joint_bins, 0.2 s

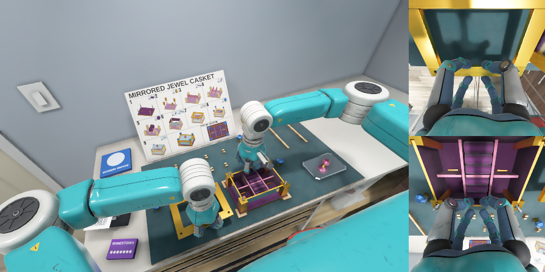R joints 89 32 -71 98 -90 91 -141, 425 -43 86, 1 -1 -100, 71 70 0, 19, tips 0 -16 123, 16 0 123, 0 16 123, -16 0 123. L joints 84 56 -74 135 -90 85 54, 310 161 71, 0 0 -100, 73 -68 0, 27, tips 0 20 122, 21 0 122, 0 -21 122, -21 0 123. Torso joints 361. Base. Camera 93 191 611, 71 -19 -68, -33 -94 -9

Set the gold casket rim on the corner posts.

136 131 134 116 137 136 136 80 128 122 128 134 128 128 128 132 128 123 128 128 148 108 140 113 150 138 136 25 128 128 128 128 128 128 128 129 128 128 128 128 128 128 128 128
